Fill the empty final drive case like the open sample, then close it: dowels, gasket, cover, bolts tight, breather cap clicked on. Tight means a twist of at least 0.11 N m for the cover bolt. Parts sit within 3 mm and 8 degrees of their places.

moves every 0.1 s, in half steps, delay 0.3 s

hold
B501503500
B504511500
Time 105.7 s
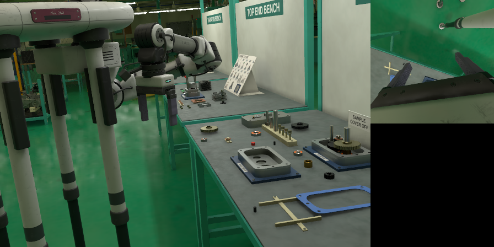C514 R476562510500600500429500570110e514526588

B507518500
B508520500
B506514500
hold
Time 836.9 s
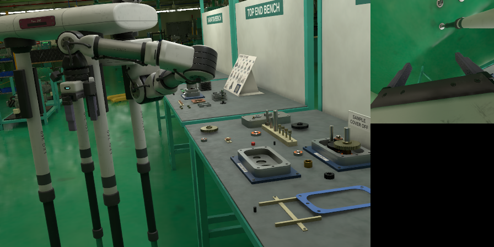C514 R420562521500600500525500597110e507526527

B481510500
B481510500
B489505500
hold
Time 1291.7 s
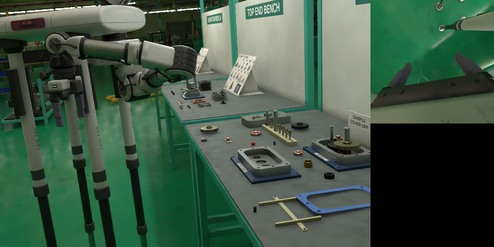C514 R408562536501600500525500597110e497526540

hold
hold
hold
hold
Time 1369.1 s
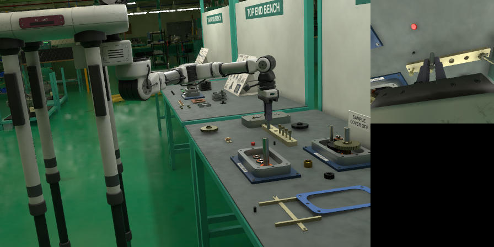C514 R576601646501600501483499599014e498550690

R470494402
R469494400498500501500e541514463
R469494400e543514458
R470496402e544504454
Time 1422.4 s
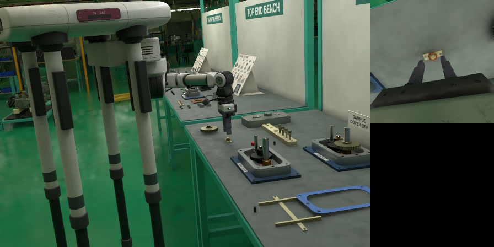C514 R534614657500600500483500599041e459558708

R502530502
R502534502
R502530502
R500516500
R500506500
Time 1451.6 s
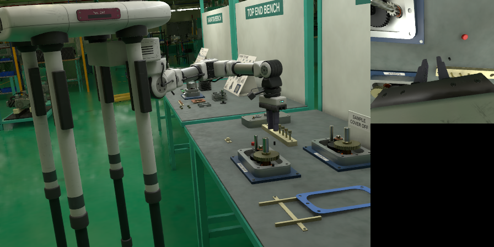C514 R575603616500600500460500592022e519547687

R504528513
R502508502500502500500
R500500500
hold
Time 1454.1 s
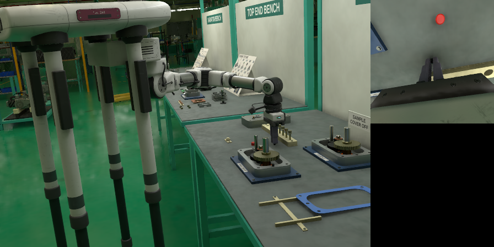C514 R579621631500600500483500599007e512556692

R449462434
R442466427
R440466424
R441466422
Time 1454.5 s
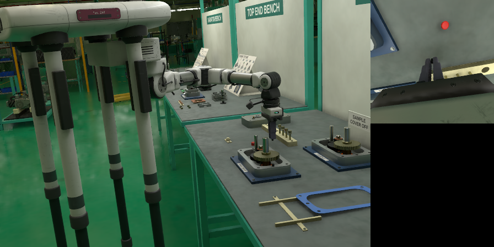C514 R574613624501600500483500599007e514553691

R439470422
R440478424
R445492431
R463518455e524518478
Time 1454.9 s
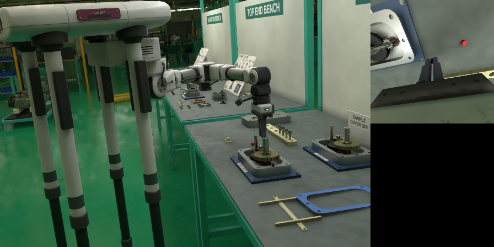C514 R563607610501600501483500599007e518549688

R483538479
R495530493
hold
R500502500
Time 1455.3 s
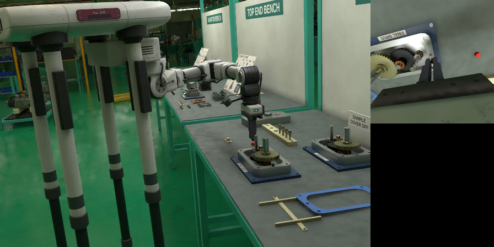C514 R552606595501600501483499599007e525549682

hold
hold
hold
hold
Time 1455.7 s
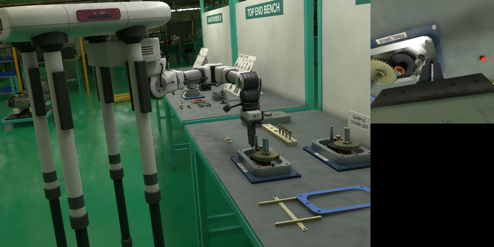C514 R551610595500600500483500599007e525551681

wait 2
R502502502
R506504503
R504506503
R502508500
R500510500
R500512500
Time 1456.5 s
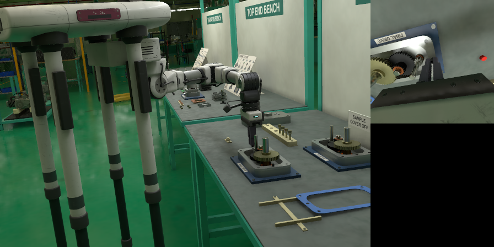C514 R552610595500600500483500599007e525552681

R500510500
R500508500
hold
hold
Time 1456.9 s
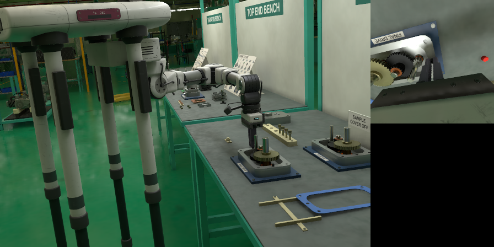C514 R552613595500600500483500599007e525553681

R500502500500500502510
R500502500500500502507
hold
hold
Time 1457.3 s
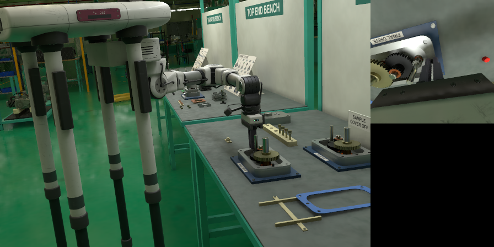C514 R552613595500600500483500599007e525553681

hold
hold
hold
hold
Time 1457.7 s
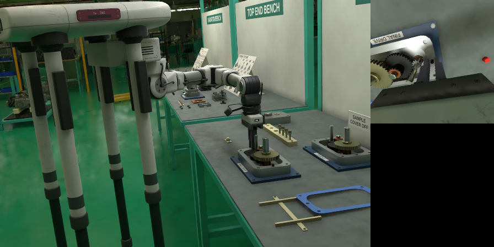C514 R552613595500600500483500599014e525553681

R500472500
R500442500
R500422500
R503414496500496500500
R507414483500480500500
R513422462500460500503
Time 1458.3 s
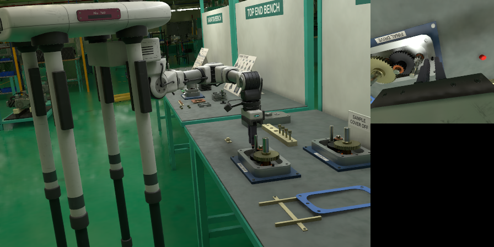C514 R552607595500600500483500599014e525550681

R522448435500434500500
R528478412500410500505
R532500402500398500500
R532510400500394500500
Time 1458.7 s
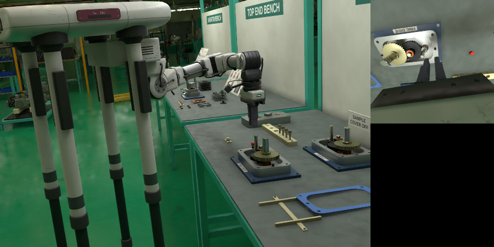C514 R554588589500600500463500593014e530537674

R532514398500394500500
R532516398498394500505
R534516398498394498500e534500400
R534516398500394498500e528502399
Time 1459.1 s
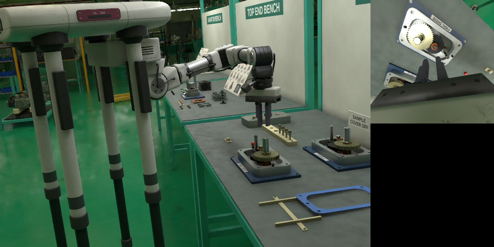C514 R560587571500600501414499550019e539532659

R534518398500394500500e520500398
R534518398498394500504
R534516400498394498500
R534516400500394498500
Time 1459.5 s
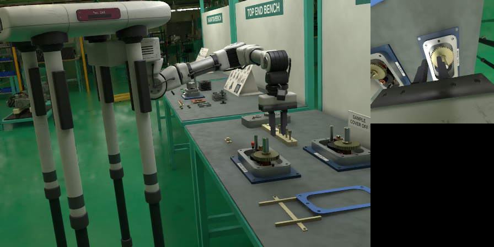C514 R568590546499600501407500464024e548530631

R534518398500394498500
R534522402500398498503
R529540416498412498500
R524558435498430498500
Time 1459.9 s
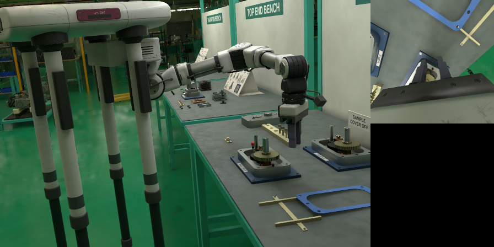C514 R575593527499600500451500413028e549531613

R515566462500456498500
R507562483500480500500
R503540496
hold
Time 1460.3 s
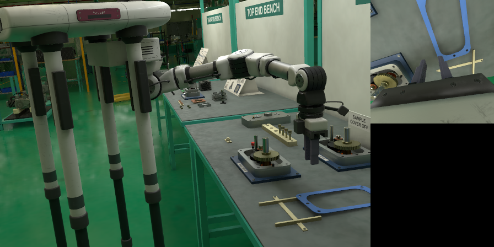C514 R581601508500600500515500401031e546536592

hold
hold
hold
hold
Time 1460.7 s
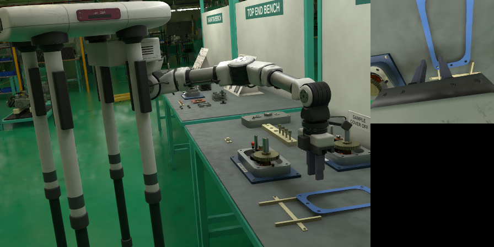C514 R582609506499600500523500403031e546541588

hold
R498522498
R494542497
R494552497
R496546497
R498534500
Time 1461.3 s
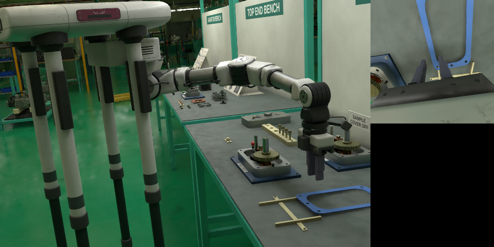C514 R581611506500600500523500403031e546542588

R500522500
hold
hold
R502500500500500500469
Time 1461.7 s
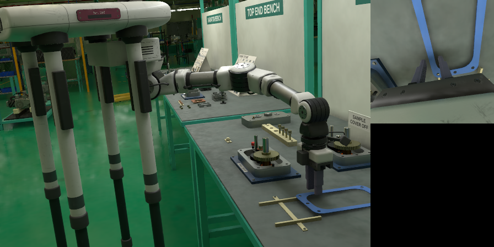C514 R581621505500600500523500403031e546547587

hold
R500500500
hold
hold
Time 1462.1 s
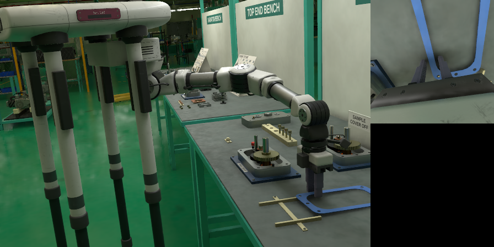C514 R581622506500600500523500403031e546547587

hold
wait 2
R500472500
R500444500
R500422500
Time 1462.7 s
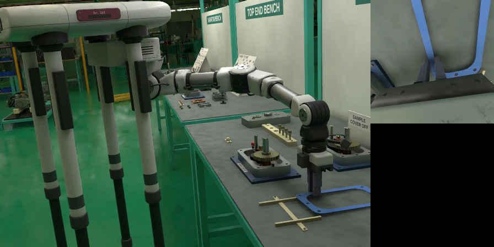C514 R581622506500600500523500403014e546547587

R500412502
R498410512500506500500
R495414528500516500500
R490432555500534500500
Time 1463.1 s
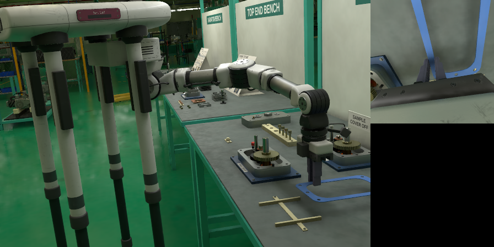C514 R581612506500600500523500403014e546542588

R488454581498550500500
R486476601498558500500
R483492607500562502500
R483498609500564502500
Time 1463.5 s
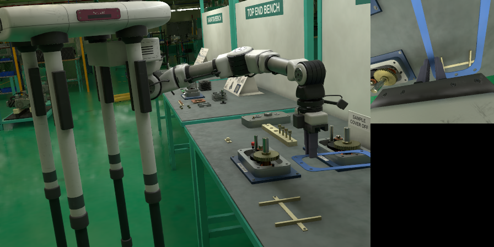C514 R580594512500600500510500400014e547532596

R483500609500566500500
R483500609498566500500
R483502609500566500500
R483500609500564500500
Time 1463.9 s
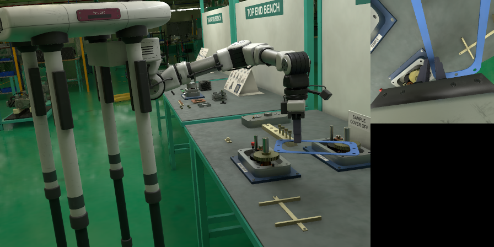C514 R576590534500600498465499406014e548528621

R483500609498564500500
R483504607498564500500
R484512603500562500500
R487534587500552500500
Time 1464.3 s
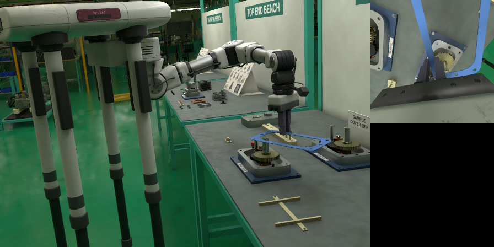C514 R572590558501600498425499434014e544528645

R490554565498540500500
R493564537500524500500
R497558516
R499536504500502498500
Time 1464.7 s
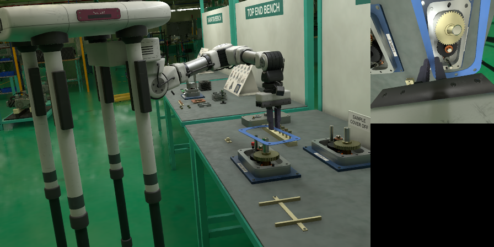C514 R568595581500600496403499476014e534535669

hold
hold
hold
hold
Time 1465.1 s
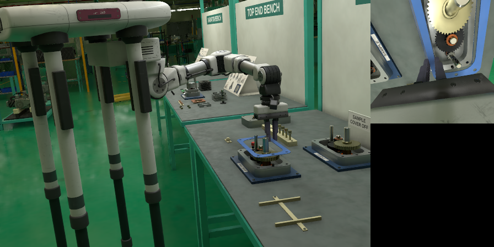C514 R568605585500600496401500484014e533539670

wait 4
R500514498500500502500
R499528496499500504500
R498528498
R500520500
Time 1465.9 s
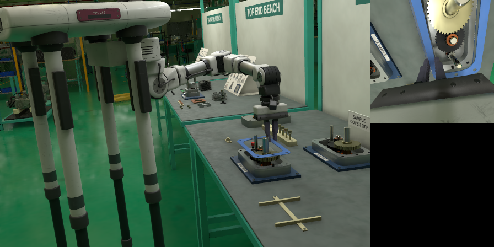C514 R568605585500600496401500483014e533539670

R500514500
R500510500
R500510500
R500512500
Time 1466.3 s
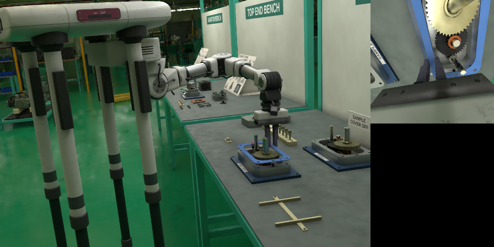C514 R567611584499600496401498483014e534542670

R500514500
R500512500
R500508500
hold
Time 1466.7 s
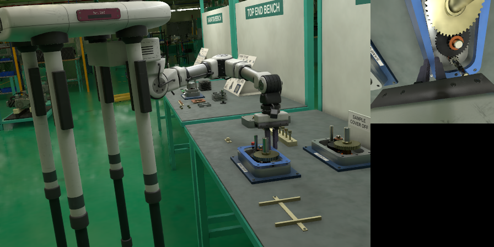C514 R567613584499600496401498483014e534543670

hold
R500508500500500502510
R500508500500500502507
hold
hold
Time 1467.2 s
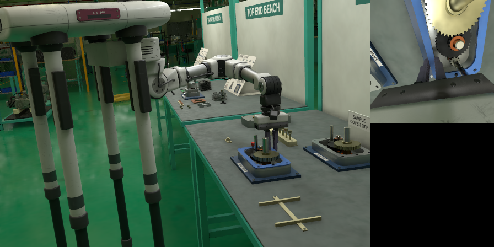C514 R567614584499600496401498483014e534543670

hold
hold
hold
hold
